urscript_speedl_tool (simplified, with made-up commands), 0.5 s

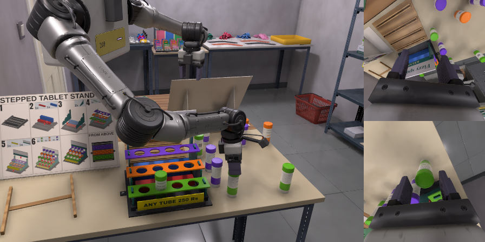R 192 567 859, 17 99 -3, -19 0 -98, 57. L 43 346 1181, 0 100 0, 92 0 -40, 60. Base. Camera 695, 1 42 91, 100 -2 0

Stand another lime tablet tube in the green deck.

right: speedl(in_tool([-0.008, 0.000, 0.040, 0.01, 0.00, -0.01]), a=5)
right: rq_move(162)
left: speedl(in_tool([0.000, 0.000, 0.000, 0.00, 0.00, 0.00]), a=5)
left: rq_move(93)
set_base([0.000, 0.000, 0.000])
